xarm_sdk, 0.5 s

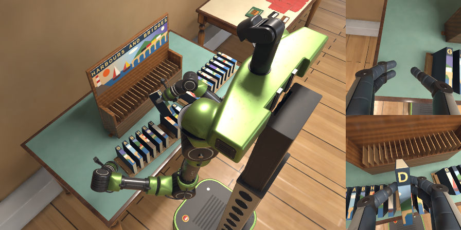R 500 -66 302, 59 -10 -80, -13 -99 3, 18, tips 0 -17 144, 12 18 146, -12 18 146. L 480 396 182, 50 0 -86, -1 -100 0, 30, tips 0 24 145, 12 -23 147, -12 -23 147. Base. Camera -166 666 1480, 37 -46 -80, -78 -63 0
right.set_servo_cartesian([499.8, -65.8, 302.2, 177.6, -36.8, -5.8])
right.set_gripper_position(122)
right.move_thumb(0.0, -17.5, 144.3)
right.move_index(11.5, 17.6, 146.0)
right.move_middle(-11.5, 17.8, 146.0)
left.set_servo_cartesian([480.0, 395.9, 182.1, -180.0, -30.1, -0.4])
left.set_gripper_position(201)
left.move_thumb(0.0, 24.0, 145.5)
left.move_index(11.5, -22.9, 146.6)
left.move_middle(-11.5, -22.9, 146.6)
base.move(0.0, 0.0, 0.0)

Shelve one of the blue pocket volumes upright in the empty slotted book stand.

right.set_servo_cartesian([512.7, -153.9, 310.2, 178.5, -60.7, -4.6])
right.set_gripper_position(23)
right.move_thumb(0.0, 3.5, 135.3)
right.move_index(11.5, -0.1, 139.2)
right.move_middle(-11.5, 0.9, 139.0)
left.set_servo_cartesian([479.8, 395.4, 182.4, -179.9, -30.1, -0.4])
left.set_gripper_position(202)
left.move_thumb(0.0, 24.4, 145.8)
left.move_index(11.5, -23.2, 146.7)
left.move_middle(-11.5, -23.2, 146.7)
base.move(0.1, 0.0, 0.0)
